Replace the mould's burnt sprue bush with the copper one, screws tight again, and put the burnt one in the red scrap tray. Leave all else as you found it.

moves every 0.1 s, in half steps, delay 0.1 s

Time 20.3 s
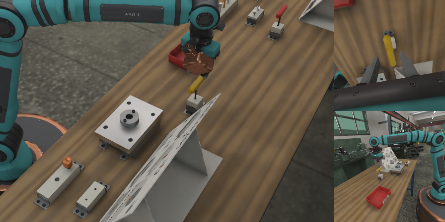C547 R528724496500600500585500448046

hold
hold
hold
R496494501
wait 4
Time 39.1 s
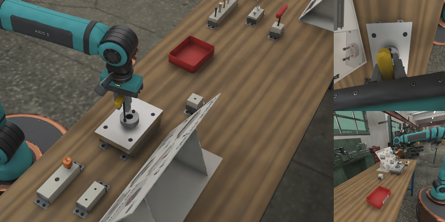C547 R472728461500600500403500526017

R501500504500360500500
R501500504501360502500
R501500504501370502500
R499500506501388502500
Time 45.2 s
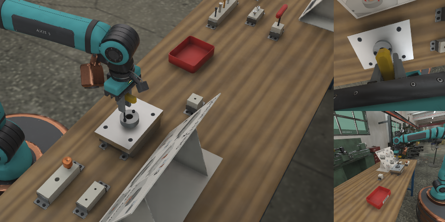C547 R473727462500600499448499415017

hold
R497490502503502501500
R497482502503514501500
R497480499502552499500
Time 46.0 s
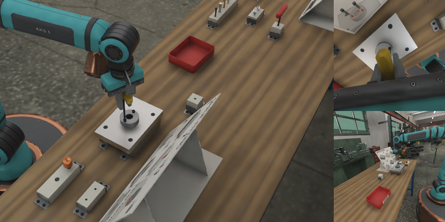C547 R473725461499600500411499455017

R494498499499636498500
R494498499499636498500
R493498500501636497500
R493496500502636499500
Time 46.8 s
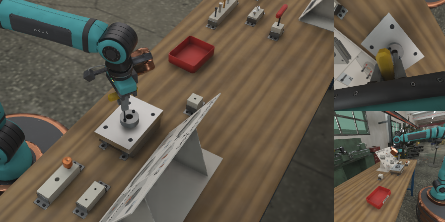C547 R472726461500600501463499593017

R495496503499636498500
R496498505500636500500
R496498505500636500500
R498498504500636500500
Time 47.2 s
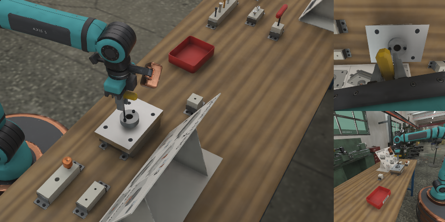C547 R471725462501600500533499594017

R498498504500636500500
R501498504498636501500
R501498504498630501500
R499500503500596500500
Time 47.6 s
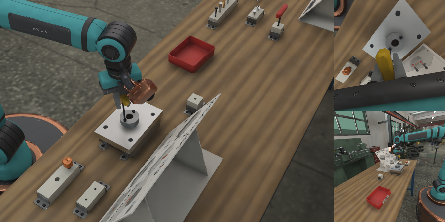C547 R472726462500600500596500530017

R498502501500558500500
R498506501
R498510501500504500500
R497510499500478500500
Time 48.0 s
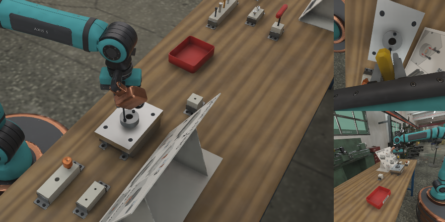C547 R472727463500600500600500495017

R496504501500452500500
R494500499500418500500
R494500499500392500500
R496500498501374502500
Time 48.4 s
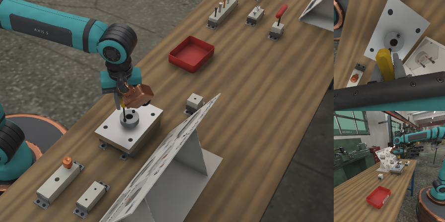C547 R472727462500600499596500527017

R496500498501368502500
R496500498501368502500
R496500498502368499500
R498500497502368499500
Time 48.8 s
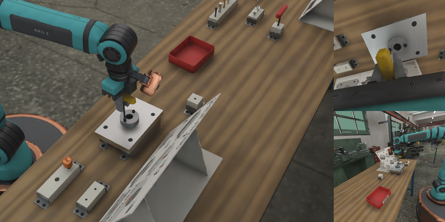C547 R472727462500600500549501587017

R498500497502366499500
R501500497500366500500
R501500497500366500500
R502500499500366500500
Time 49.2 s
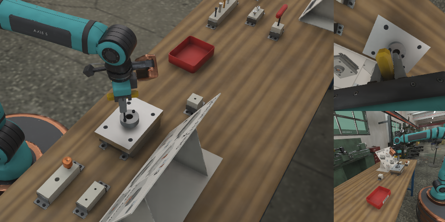C547 R472727461500600500482500598017

R502500499500364500500
R503500501500362500500
R501500502500362500500
R501500502500362500500
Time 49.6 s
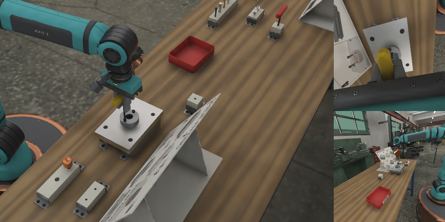C547 R472727461500600500411500545017

R502500503500360500500
R501500504500360500500
R501500504500360500500
R501500504500370500500
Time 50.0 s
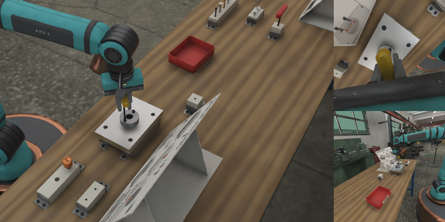C547 R473727461500600500407500464017

R499500506501386502500
R498500504501418502500
R498500504500454500500
hold
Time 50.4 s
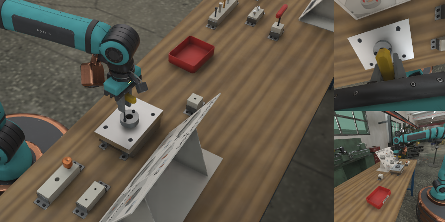C547 R473727462500600500446500416017

hold
hold
R498490501501502502500
R498482501503514501500
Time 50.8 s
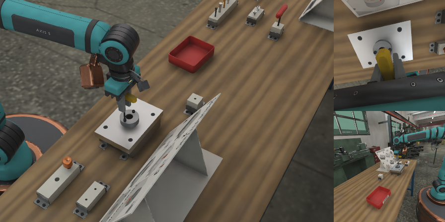C547 R473727462500600499449499414017

R497482499502552499500
R496488498501594497500
R496494498499624498500
R496496498500634500500
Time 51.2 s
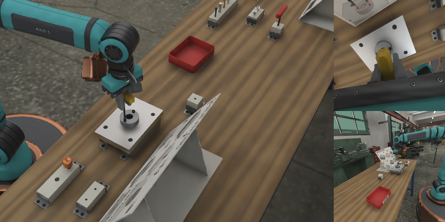C547 R473725461500600500422500437017

R494496499500636500500
R494498499502636499500
R493498500502636499500
R493498500502636499500
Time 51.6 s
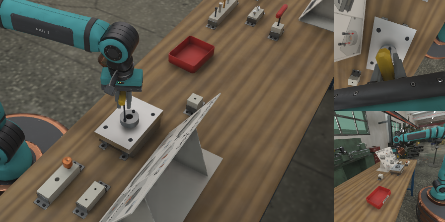C547 R473725461500600500401500515017

R494496502500636500500
R494496502500636500500
R494498502500636500500
R494498502499636498500
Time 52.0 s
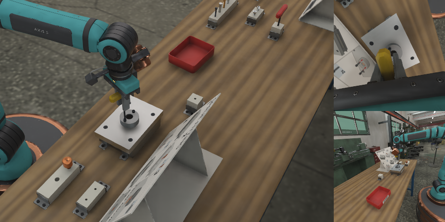C547 R472725461500600501444499583017

R495498503499636498500
R496496505500636500500
R496498505500636500500
R498498504500636500500
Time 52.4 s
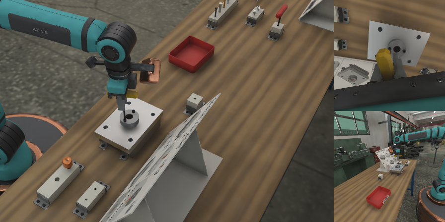C547 R471725462500600501523499597017

R498498504498638501500
R499498506498638501500
R499498506498636501500
R501498504500630500500
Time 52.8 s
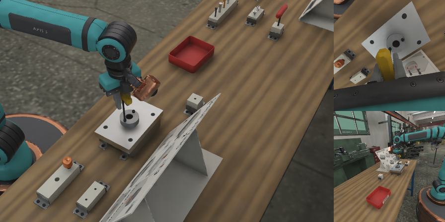C547 R472725462500600500588500548017

R499498503500596500500
R498502501500556500500
R497508499498522501500
R497512499500504500500
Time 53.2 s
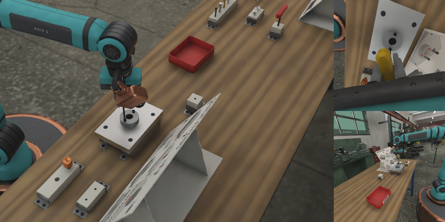C547 R472726463500600500600500496017

R497508499500480500500
R496504501500452500500
R494500499500418500500
R494500499500390500500
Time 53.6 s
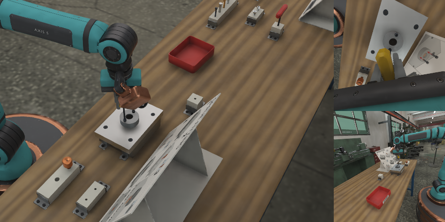C547 R472727463500600500599500512017

R494500499500374500500
R496500498500368500500
R496500498500368500500
R498500497501368502500
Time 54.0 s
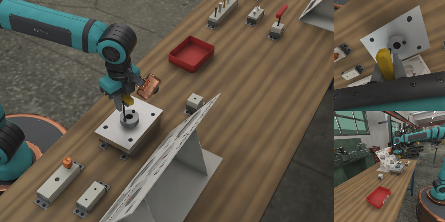C547 R472727462500600499565500576017

R498500497500368500500
R498500497500368500500
R498500497502368499500
R501500497500368500500
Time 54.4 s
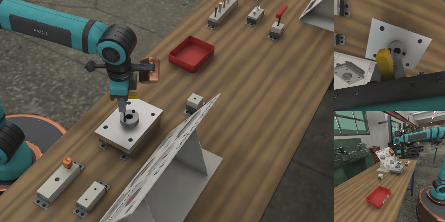C547 R472727461500600500492500600017

R502500499501366502500
R502500499498364501500
R503500501500362500500
R501500502500360500500
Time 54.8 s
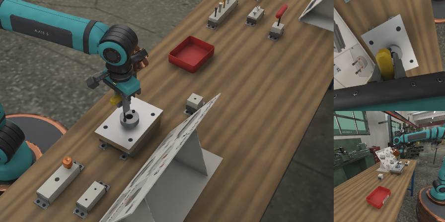C547 R472727461500600500422500563017

R501500502500360500500
R502500503500360500500
R501500504500360500500
R501500504501360502500
